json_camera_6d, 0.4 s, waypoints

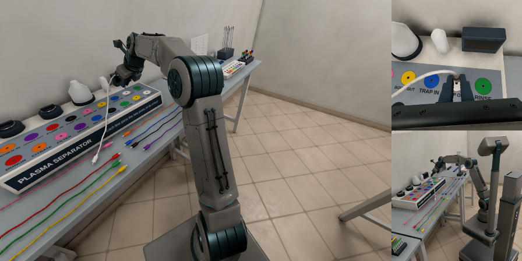R -329 -217 696, -58 37 73, 44 -61 66, 12. Base. Camera 452, 0 -73 -69
{"arm": {"position": [-0.329, -0.217, 0.696], "rotation": [-0.683, -0.704, -0.193, 0.441, -0.609, 0.660], "gripper": 0.012}, "base": [0.000, 0.000, 0.000]}

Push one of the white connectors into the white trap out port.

{"arm": {"position": [-0.327, -0.207, 0.700], "rotation": [-0.684, -0.703, -0.194, 0.440, -0.609, 0.660], "gripper": 0.000}, "base": [0.000, 0.000, 0.000]}
